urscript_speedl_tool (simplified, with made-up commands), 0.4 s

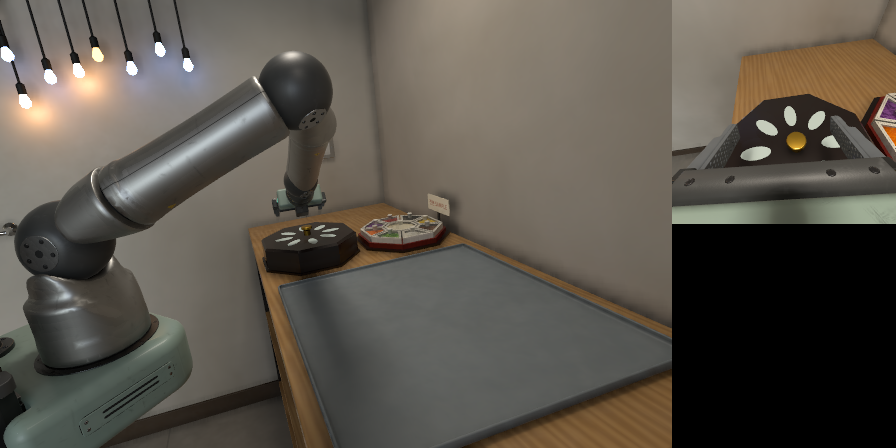R -135 232 1054, -17 48 86, 98 0 20, 110. Camera 1208, -3 26 96, 99 12 0

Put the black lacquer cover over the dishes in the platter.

speedl(in_tool([0.021, -0.087, -0.135, 0.00, 0.00, 0.00]), a=5)
rq_move(0)
